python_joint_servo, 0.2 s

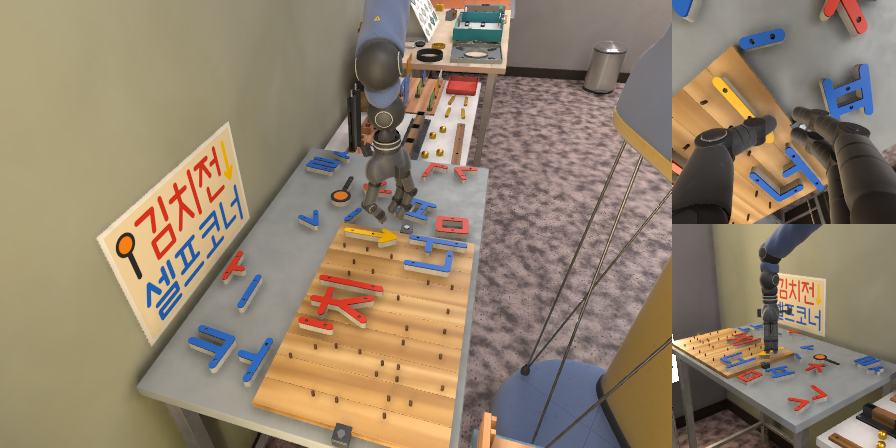R joints 99 36 -129 119 -59 -7 -45, 593 -205 73, -5 -3 -100, -84 -55 6, 19, tips 0 -21 176, 15 20 178, -15 20 178. Torso joints 823. Base. Camera 685 655 724, 4 -78 -62, -100 0 -5
arm.servo_j([1.726, 0.626, -2.250, 2.074, -1.032, -0.120, -0.788])
arm.gripper.move(0.019)
arm.move_thumb(0.000, -0.021, 0.176)
arm.move_index(0.015, 0.020, 0.178)
arm.move_middle(-0.015, 0.020, 0.178)
torso.move(0.823)
base.move(0.000, 0.000, 0.000)

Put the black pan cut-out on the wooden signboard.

arm.servo_j([1.735, 0.711, -2.262, 2.019, -1.025, -0.084, -0.694])
arm.gripper.move(0.018)
torso.move(0.824)
